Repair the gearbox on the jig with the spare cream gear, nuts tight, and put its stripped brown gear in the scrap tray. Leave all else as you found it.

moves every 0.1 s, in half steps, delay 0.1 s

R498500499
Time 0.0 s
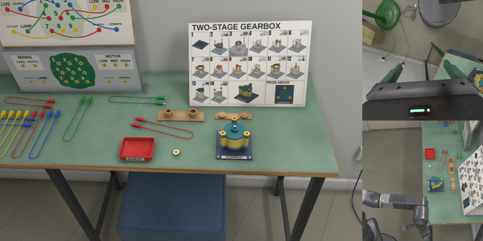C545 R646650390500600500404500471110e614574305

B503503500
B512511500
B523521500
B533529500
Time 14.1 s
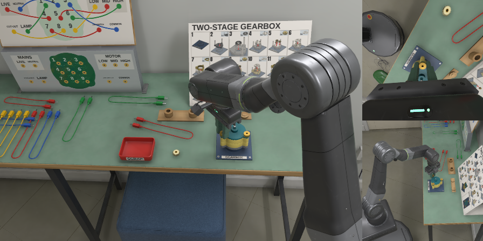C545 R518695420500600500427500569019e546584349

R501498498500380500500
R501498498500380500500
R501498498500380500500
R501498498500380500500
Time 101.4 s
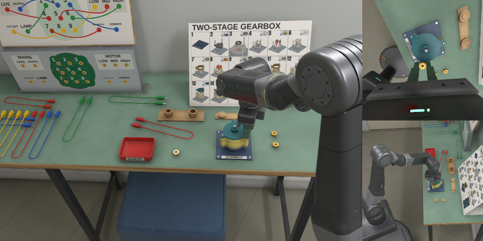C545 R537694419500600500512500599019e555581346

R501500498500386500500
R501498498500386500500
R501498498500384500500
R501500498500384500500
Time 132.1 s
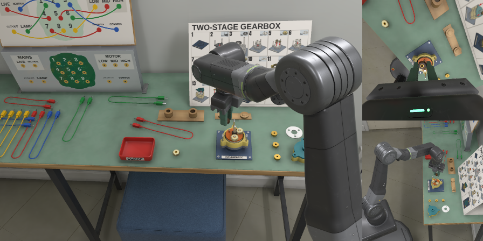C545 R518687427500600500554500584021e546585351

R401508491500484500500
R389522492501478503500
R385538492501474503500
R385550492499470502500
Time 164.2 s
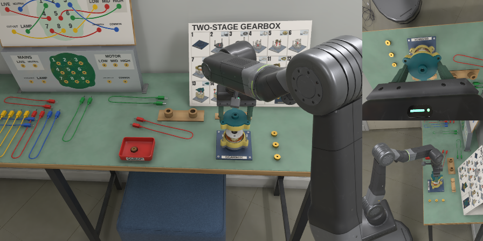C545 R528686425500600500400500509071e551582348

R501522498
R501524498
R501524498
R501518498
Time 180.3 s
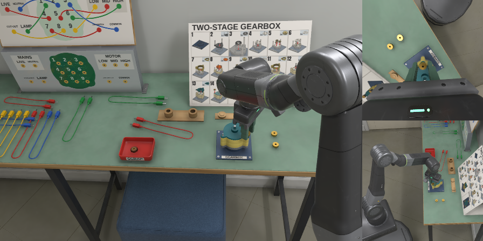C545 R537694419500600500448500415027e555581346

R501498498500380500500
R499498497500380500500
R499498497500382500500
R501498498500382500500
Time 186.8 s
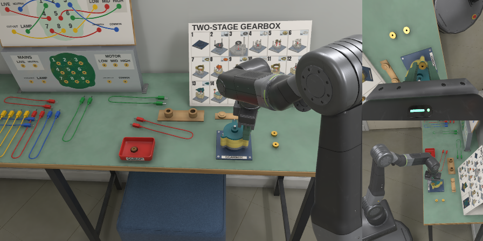C545 R537695418500600500491500400027e554581346

R501498498500382500500
R501498498500382500500
R501500498500380500500
R501498498500380500500
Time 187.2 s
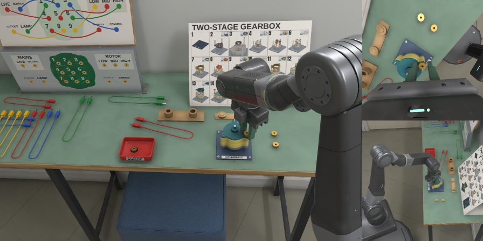C545 R537694418500600500572500431027e554581346

R501498498500382500500
R501498498500382500500
R501500498499388502474
R500500500499430502500
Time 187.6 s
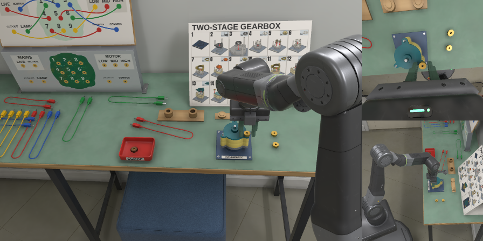C545 R537694418500600500599500511027e554581346

R500498500502476501500
R501498498
R502498496500500500500
hold
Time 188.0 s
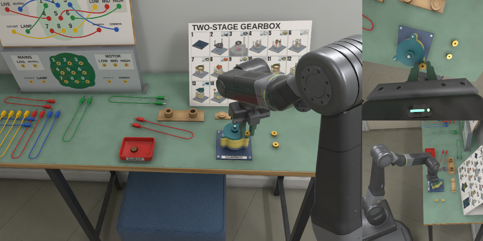C545 R537695419500600500598500521019e554581346

hold
hold
R501498498500550500500
R501498498500600500500
R501498498500618500500
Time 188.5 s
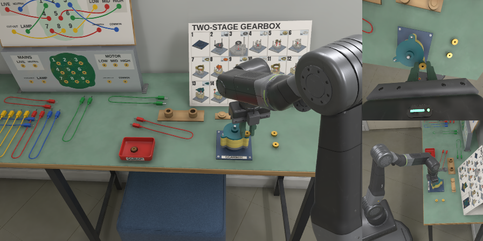C545 R537695419500600500600500496019e554581346

R501498498500618500500
R501498498500620500500
R501498498500620500500
R501498498500618500500
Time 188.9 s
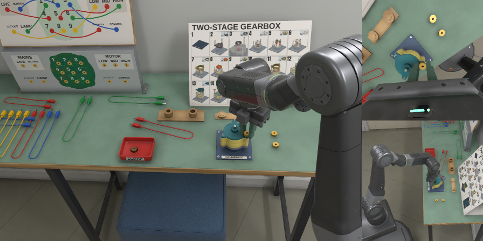C545 R537695419500600500559500419019e554581346

R501498498500618500500
R501498498500620500500
R501498498500620500500
R501498498500620500500
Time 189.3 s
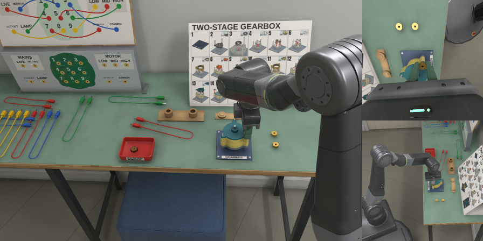C545 R537695419500600500474500403019e554581346

R501498498500620500500
R501498498500618500500
R501498498500618500500
R501498498500620500500
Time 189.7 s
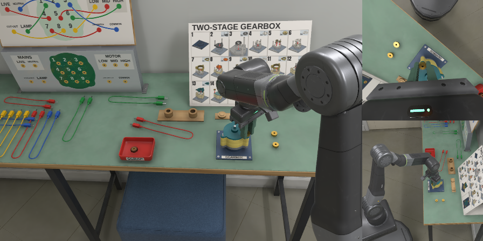C545 R537695419500600500408500460019e554581346

R501498498500620500500
R501498498500620500500
R501498498500620500500
R501498498500620500500
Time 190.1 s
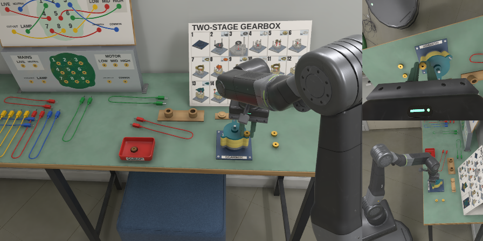C545 R537695419500600500412500547019e554581346

R501498498500618500500
R501498498500618500500
R501498498502620501500
R503498499502620501500
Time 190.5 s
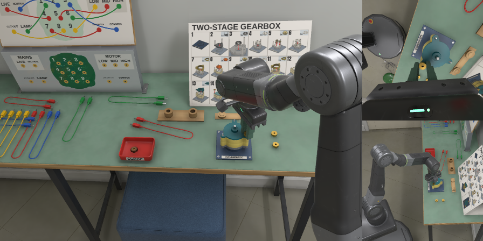C545 R537695419500600500481500598019e554581346

R501498498500612500514
R501498498500570500507
hold
hold
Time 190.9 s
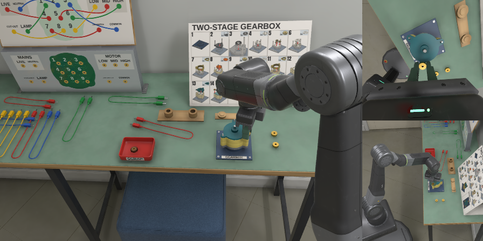C545 R537695419500600500545500590027e554581346

R501498498500500500500
hold
hold
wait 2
R501500498500450500500
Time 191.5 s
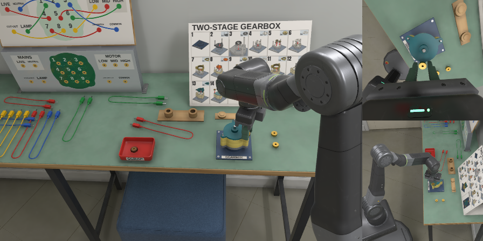C545 R537695419500600500545500589026e554581346

R501500498500400500500
R501498498500382500500
R501498498500382500500
R501498498500380500500
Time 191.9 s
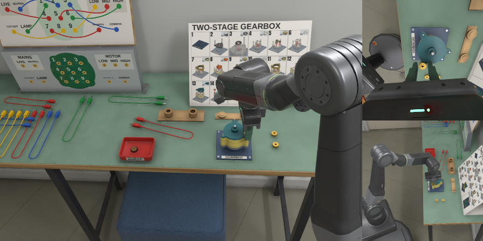C545 R537695419500600500477500597026e554581346

R501500498499380502500
R501498498499380502500
R501498498500382500500
R501498498500382500500
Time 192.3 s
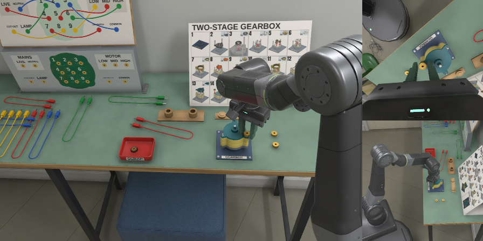C545 R537695419500600500409500542026e554581346

R501500498500380500500
R501500498500380500500
R501498498500380500500
R501498498500382500500
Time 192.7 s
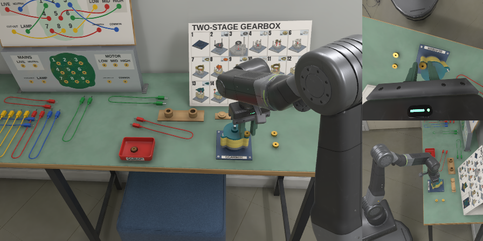C545 R537695419500600500406500465026e554581346

R501498498500382500500
R501498498500380500500
R501498498500380500500
R501500498500382500500
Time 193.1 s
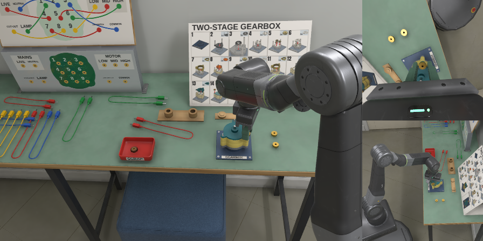C545 R537695419500600500469500405026e554581346

R501500498500382500500
R501498498500380500500
R501498498500380500500
R501498498499380502500
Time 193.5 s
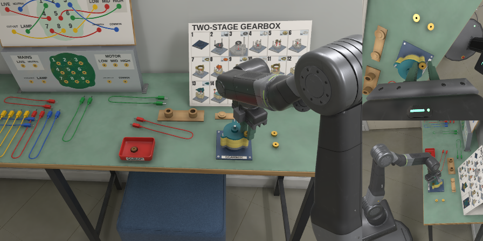C545 R537695419501600500564499423026e554581346

R501500498499380502500
R503500499502382501500
R501498498502390501474
R501498498500430500500
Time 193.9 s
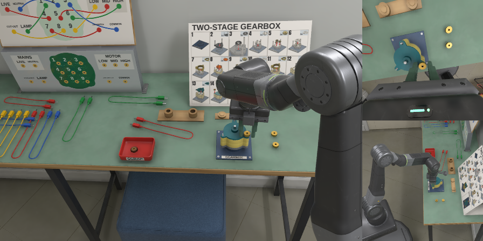C545 R537695419500600500600500501026e554581346

hold
R501500498500496500500
hold
hold
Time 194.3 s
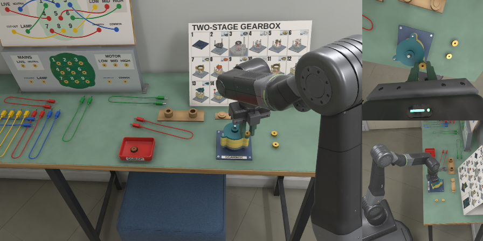C545 R537695419500600500598500522019e554581346

R501500498500550500500
R501500498500600500500
R501500498500618500500
R501500498500620500500
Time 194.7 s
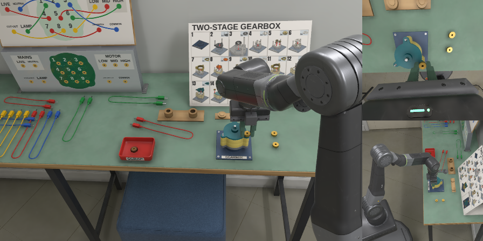C545 R537695418500600500599500486019e554581346

R501500498500620500500
R501500498500620500500
R501500498500620500500
R503500499500618500500
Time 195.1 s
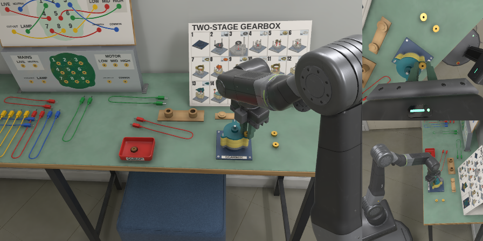C545 R537695418500600500550500413019e554581346

R503500499500618500500
R501500498501620498500
R501500498501620498500
R501500498500620500500
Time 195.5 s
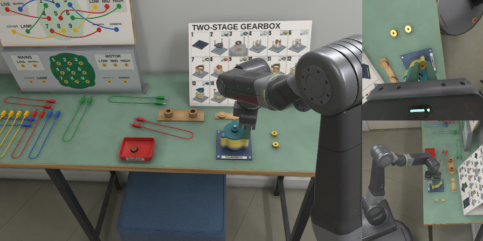C545 R537695419500600500453500412019e554581346

R503500499500620500500
R501500498500618500500
R501500498500618500500
R501500498500620500500
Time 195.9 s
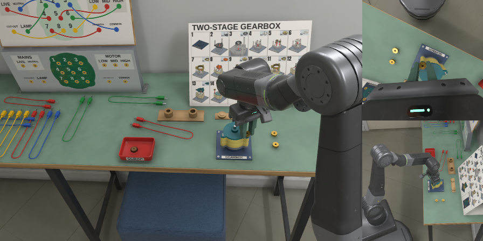C545 R537695419499600500402499481019e555581346

R501500498498620499500
R501500498498620499500
R501500498500620500500
R501500498501618498500
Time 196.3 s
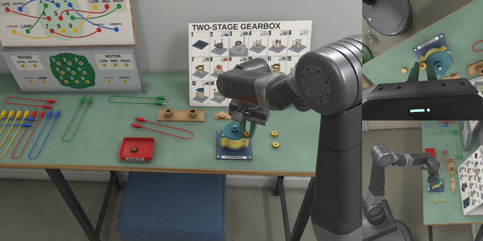C545 R537695419499600500425500566019e555581346

R501500498500618500500
R501500498500620500500
R501500498500620500500
R501500498500612500514
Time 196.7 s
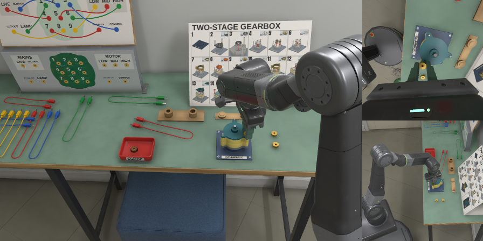C545 R537695419500600500493500600019e554581346

R501500498500570500507
R501500498500524500500
hold
hold
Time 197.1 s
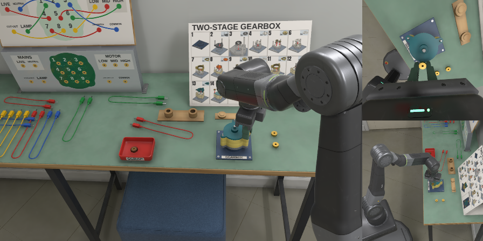C545 R537695419500600500545500589026e554581346

hold
hold
hold
R501498498500450500500
R501498498500400500500
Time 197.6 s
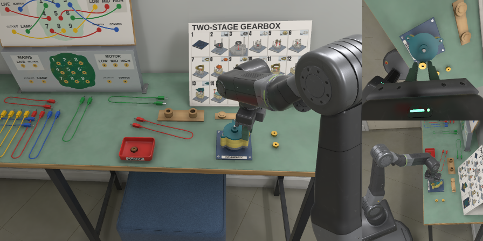C545 R537695419500600500540500591026e554581346

R501498498500382500500
R501498498500382500500
R501498498500382500500
R501500498500380500500
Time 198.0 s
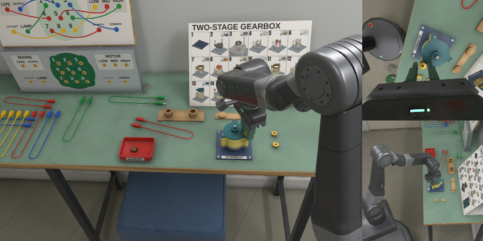C545 R537695418500600500446500584026e554581346

R501500498500380500500
R501498498500380500500
R501498498500382500500
R501498498500382500500
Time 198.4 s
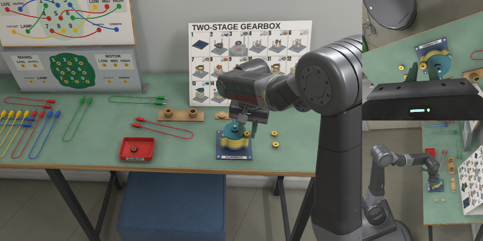C545 R537695418500600500400500510026e554581346

R501500498500380500500
R501500498500380500500
R501498498500382500500
R501498498500382500500
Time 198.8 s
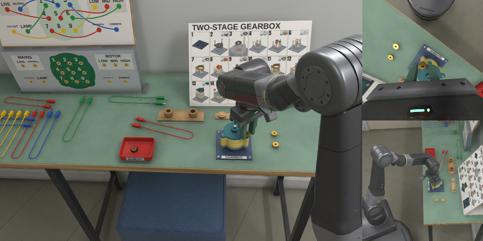C545 R537695418500600500430500428026e554581346

R501498498500380500500
R501500498500380500500
R500500500500380500500
R500498500500380500500
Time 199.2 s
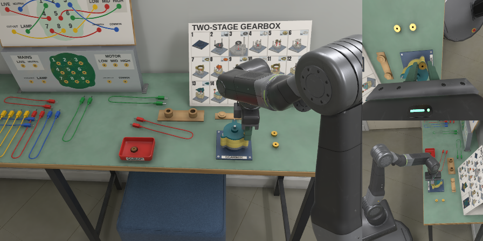C545 R537695418500600500502500400026e554581346

R501498498500382500500
R502498496502382501500
R501498498502380501500
R501498498500380500500
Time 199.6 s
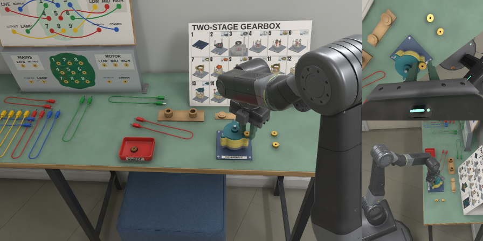C545 R537695418500600500579500439026e554581346

R501500498500380500500
R501500498500390500474
R501498498500432500500
R501498498500476500500
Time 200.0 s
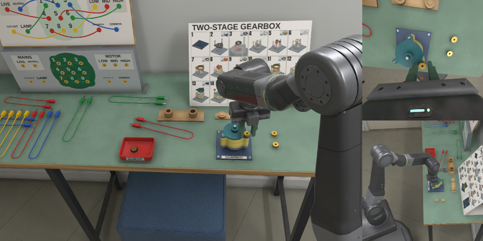C545 R537695418500600500598500520026e554581346

R501498498502496501500
hold
hold
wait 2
R501500498500548500500
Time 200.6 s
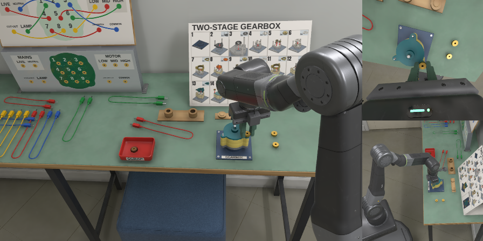C545 R537695418500600500598500522019e554581346

R501500498500598500500
R501500498500614500500
R501500498500614500500
R501500498500616500500
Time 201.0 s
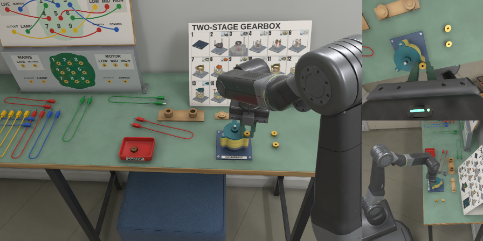C545 R537695418500600500594500465019e554581346

R501500498500616500500
R503500499500616500500
R503500499500616500500
R501500498501616498500
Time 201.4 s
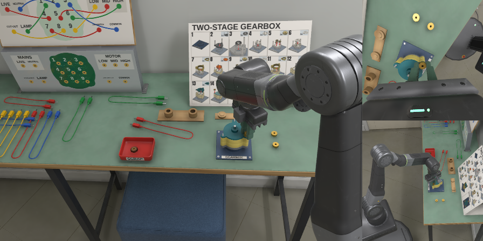C545 R537695419499600500523500403019e554581346

R501500498501616498500
R501500498500616500500
R503500499500616500500
R501500498500616500500
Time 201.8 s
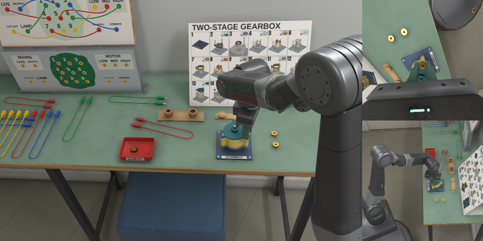C545 R537695419500600500450500414019e554581346

R501500498500616500500
R501500498500616500500
R501500498498616499500
R501500498498616499500
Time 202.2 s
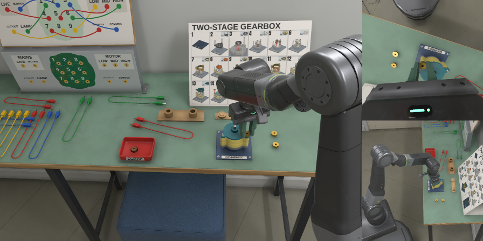C545 R537695419500600500401500483019e554581346

R501500498500616500500
R501500498500616500500
R501500498500616500500
R503500499500616500500
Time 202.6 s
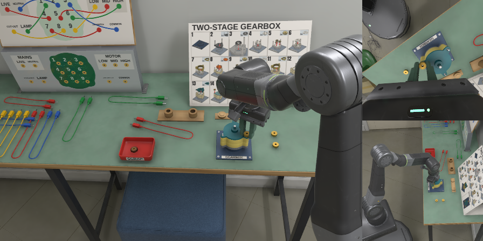C545 R537695419500600500423500564019e554581346

R503500499500618500500
R503500499500618500500
R501500498500618500500
R501500498500618500500
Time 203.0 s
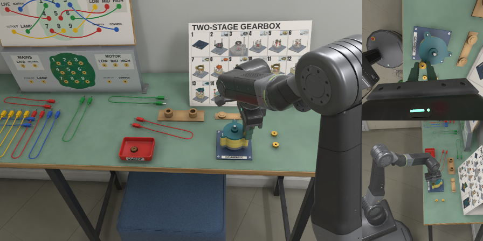C545 R537695418500600500510500599019e554581346

R500500500501610498500
R502498501500570500500
R502498501500528500500
hold
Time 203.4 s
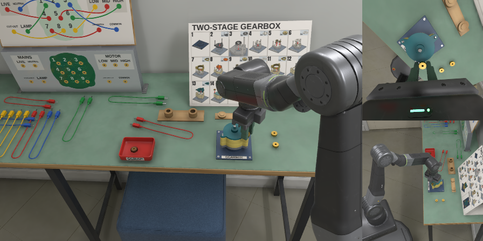C545 R537695418500600500566500575019e554581346

hold
R502500501500510500500
R502500501500518500500
R502500501503514499500
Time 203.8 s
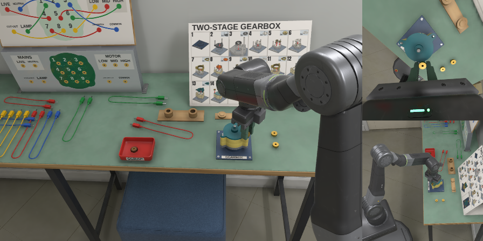C545 R537695418500600499571501570019e554581347

hold
hold
R503498499500510500500
R503498499500518500500
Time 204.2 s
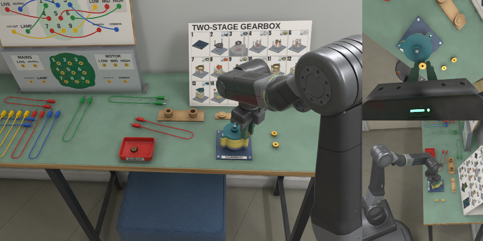C545 R537695418500600500574500567019e554581346

hold
R500500500500504500500
hold
hold
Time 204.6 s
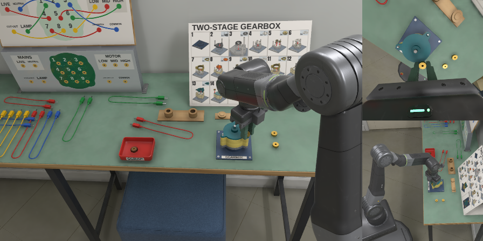C545 R537695418500600500579500561019e554581346

R500500500500500500515
R500500500500500500508
hold
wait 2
R501498498
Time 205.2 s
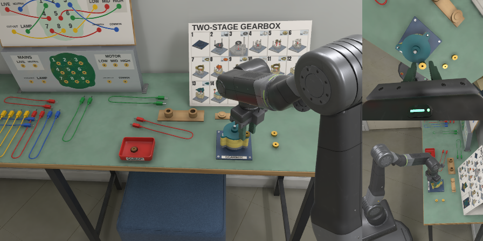C545 R537695419500600499579500561027e554581347

hold
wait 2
R501498498502456501500
R501498498502412501500
R501498498500398500500
